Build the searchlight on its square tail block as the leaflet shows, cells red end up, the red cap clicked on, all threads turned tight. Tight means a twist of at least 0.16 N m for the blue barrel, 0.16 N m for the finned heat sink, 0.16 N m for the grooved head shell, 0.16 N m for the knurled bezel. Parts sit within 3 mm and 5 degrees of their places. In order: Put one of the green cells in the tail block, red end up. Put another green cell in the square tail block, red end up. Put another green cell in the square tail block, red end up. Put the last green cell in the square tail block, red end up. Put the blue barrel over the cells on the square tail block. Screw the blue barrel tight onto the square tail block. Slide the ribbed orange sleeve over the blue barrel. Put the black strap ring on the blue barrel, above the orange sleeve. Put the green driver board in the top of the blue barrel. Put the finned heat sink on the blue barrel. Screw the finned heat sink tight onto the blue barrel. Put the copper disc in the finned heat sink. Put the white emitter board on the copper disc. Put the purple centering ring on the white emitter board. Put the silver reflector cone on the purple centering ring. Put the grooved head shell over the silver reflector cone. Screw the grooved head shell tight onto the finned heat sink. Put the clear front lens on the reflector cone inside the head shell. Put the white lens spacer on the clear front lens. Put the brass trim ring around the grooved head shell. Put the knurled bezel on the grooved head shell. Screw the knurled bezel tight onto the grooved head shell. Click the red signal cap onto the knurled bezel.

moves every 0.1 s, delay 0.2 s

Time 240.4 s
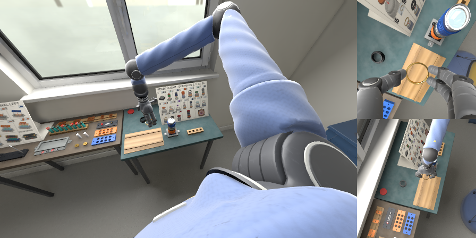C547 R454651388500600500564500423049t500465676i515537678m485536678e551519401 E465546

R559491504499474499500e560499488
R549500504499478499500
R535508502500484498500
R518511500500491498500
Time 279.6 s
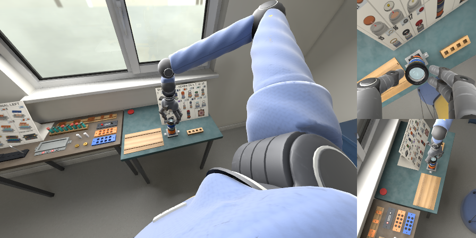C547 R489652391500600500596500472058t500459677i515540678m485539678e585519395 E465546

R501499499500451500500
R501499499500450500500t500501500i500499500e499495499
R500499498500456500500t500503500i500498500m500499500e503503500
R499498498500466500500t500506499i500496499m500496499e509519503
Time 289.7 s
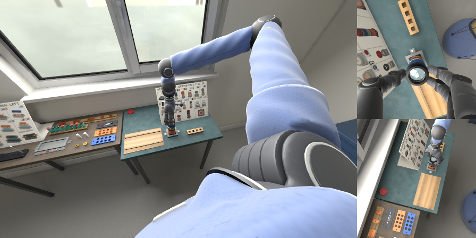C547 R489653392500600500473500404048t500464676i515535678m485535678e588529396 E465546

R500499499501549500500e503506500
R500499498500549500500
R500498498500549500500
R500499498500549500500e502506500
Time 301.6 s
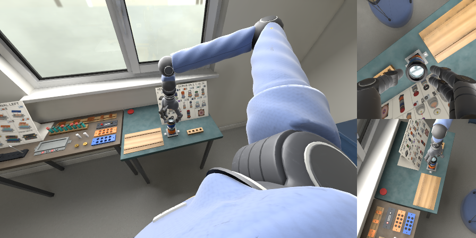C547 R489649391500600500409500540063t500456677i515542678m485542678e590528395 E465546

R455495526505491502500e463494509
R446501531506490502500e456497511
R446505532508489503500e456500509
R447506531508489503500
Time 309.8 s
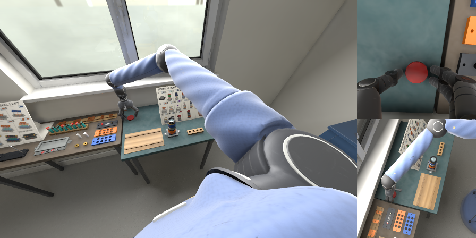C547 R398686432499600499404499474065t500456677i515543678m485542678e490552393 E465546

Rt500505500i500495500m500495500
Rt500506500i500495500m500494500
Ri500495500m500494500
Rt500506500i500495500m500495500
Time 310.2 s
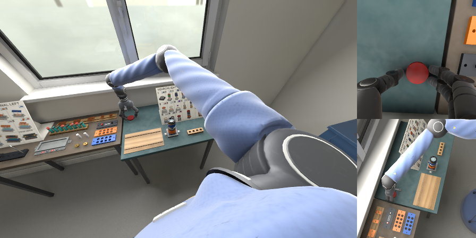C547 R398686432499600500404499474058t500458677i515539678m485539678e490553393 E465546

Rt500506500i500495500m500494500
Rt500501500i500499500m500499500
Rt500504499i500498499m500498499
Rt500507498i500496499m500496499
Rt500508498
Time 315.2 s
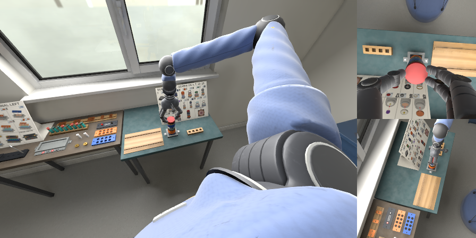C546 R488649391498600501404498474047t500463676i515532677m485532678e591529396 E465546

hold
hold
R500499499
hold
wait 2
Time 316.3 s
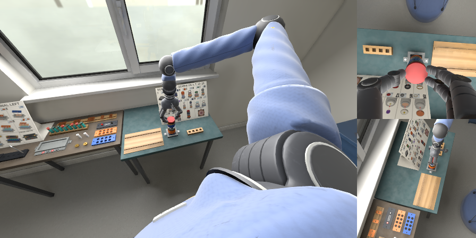C546 R489649392498600501404499474046t500463676i515532677m485532678e591529396 E465546

Rt500509498i500493499m500494499
Rt500506499i500496500m500497500
Rt500503500i500498500m500499500
Rt500500499i500500499m500500499
R500503498t500499500i500501500m500502500
Rt500498500i500503500m500503500
Rt500497500i500504500m500505500
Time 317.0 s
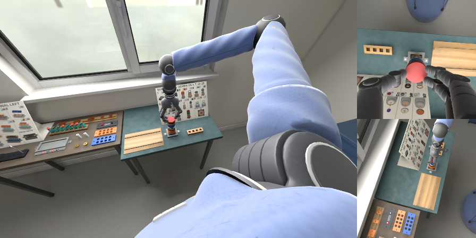C546 R489648392498600501404499474042t500465676i515530677m485529677e591528396 E465546

Rt500492501i500511501m500512501
Rt500490501i500512501m500513501
Rt500492501i500509501m500508501
Rt500499501i500503501m500502501
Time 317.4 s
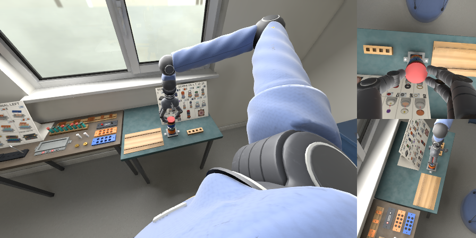C546 R489649392498600501404499474052t500461676i515535677m485535677e591529395 E465546

Rt500502500
R499494498i500499500
R499489498
R500485498500494500500t500501500
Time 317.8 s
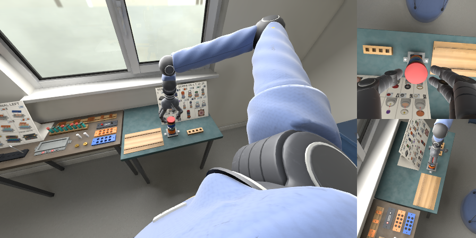C547 R489649391498600501404499474065t500455677i515543678m485542678e591529395 E465546

R500485498500484499500
R499487499501473499500e501492498
R499490499501464499500e500494499
R500491498500460499500e501496499
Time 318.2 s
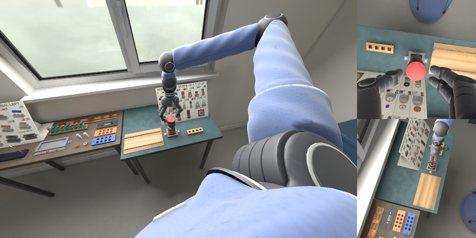C547 R489644391498600501407499464063t500457677i515542678m485542678e592527395 E465546

R500492498500458499500e501496499
R500493499500457499500e501494498
R500493498500457499500e501496499
R499492498501457500500e501495498
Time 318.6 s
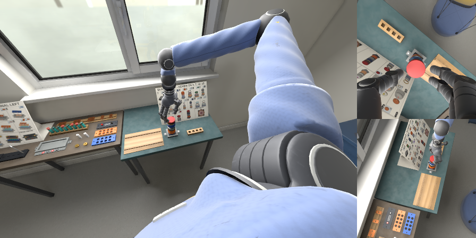C547 R489641391499600501440500420062t500457677i515542678m485542678e591524394 E465546

R499492499501457500500e501495498
R500493499500457499500e501496499
R500493498500457499500e501496499
R499492498500457500500e501495498
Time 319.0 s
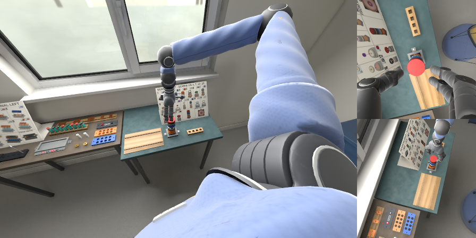C547 R488638391499600501498501400062t500457677i515542678m485542678e591520393 E465546

R500492498500458500500e501497498
R500493499500459499500e501497499
R500493499500460499500e500496499
R499494499500467500500e501498499
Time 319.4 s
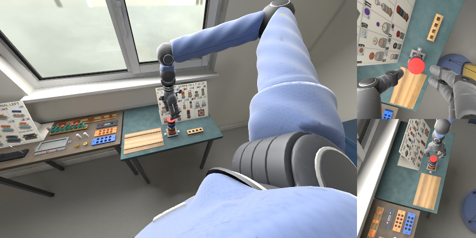C547 R488636391499600500557500418062t500457677i515542678m485542678e591518393 E465546

R499495498500476500500e502498499
R500497498500486500500
hold
hold
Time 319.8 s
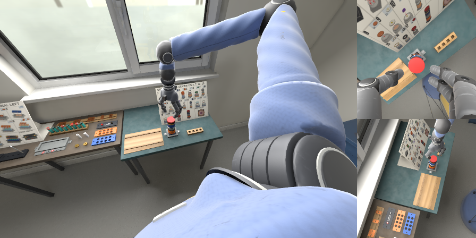C547 R488634391500600500589500454062t500457677i515542678m485542678e590516392 E465546

hold
hold
hold
hold
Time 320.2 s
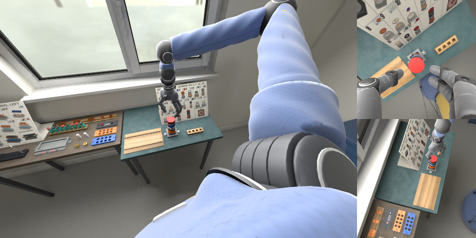C547 R488634391500600500591500458062t500457677i515542678m485542678e590516392 E465546

hold
hold
hold
hold
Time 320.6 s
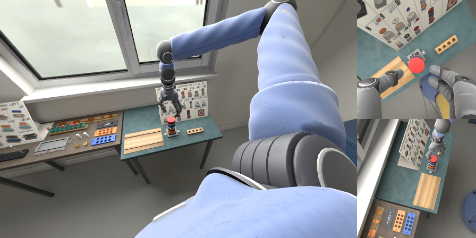C547 R488634391500600500591500458062t500457677i515542678m485542678e590516392 E465546

hold
hold
hold
hold
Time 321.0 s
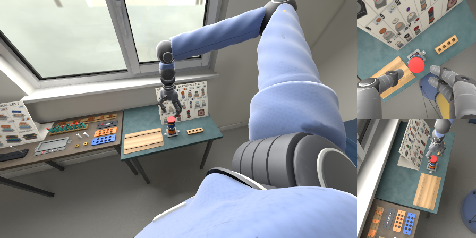C547 R488634391500600500591500458062t500457677i515542678m485542678e590516392 E465546

done
